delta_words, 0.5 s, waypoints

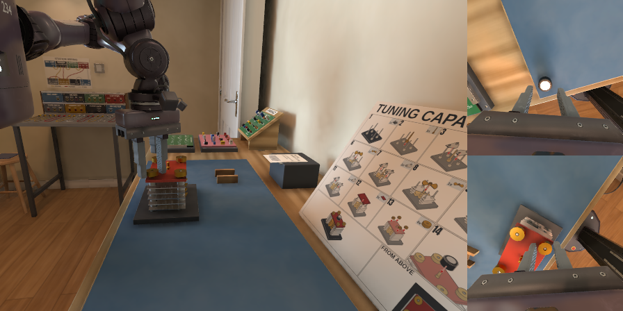R -158 182 489, 0 100 0, -71 0 -70, 32. L -246 232 837, 0 100 0, -22 0 -98, 46. Base. Camera 1148, 1 29 96, 100 -4 0

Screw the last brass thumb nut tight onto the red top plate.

R down 1 ccw 48 close 29 L right 0 B500500500
